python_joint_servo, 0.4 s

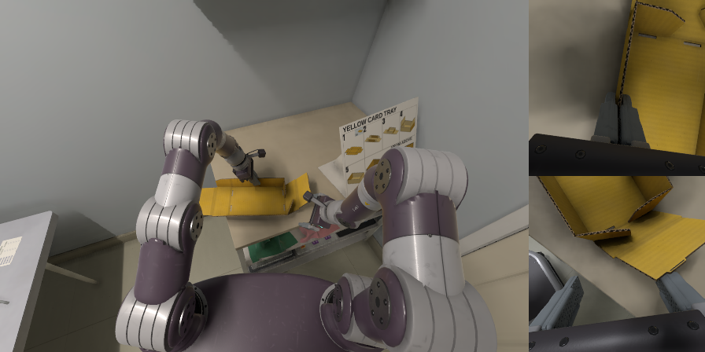R joints 11 -7 65 110 120 27 -21, 386 -163 61, 47 31 -82, 86 -37 35, 94. L joints -8 56 0 87 40 38 66, 539 28 44, 4 -41 -91, -100 -1 -4, 7. Torso joints 669. Base. Camera 16 -2 739, 62 0 -78, -1 -100 0
right.servo_j([0.193, -0.119, 1.143, 1.912, 2.089, 0.476, -0.359])
right.gripper.move(0.094)
left.servo_j([-0.146, 0.979, -0.006, 1.513, 0.692, 0.670, 1.159])
left.gripper.move(0.007)
torso.move(0.669)
base.move(0.000, 0.000, 0.000)

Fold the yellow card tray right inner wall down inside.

right.servo_j([-0.056, -0.114, 1.084, 1.925, 2.430, 0.361, -0.379])
left.servo_j([-0.148, 0.989, 0.016, 1.505, 0.710, 0.652, 1.138])
left.gripper.move(0.000)
torso.move(0.668)
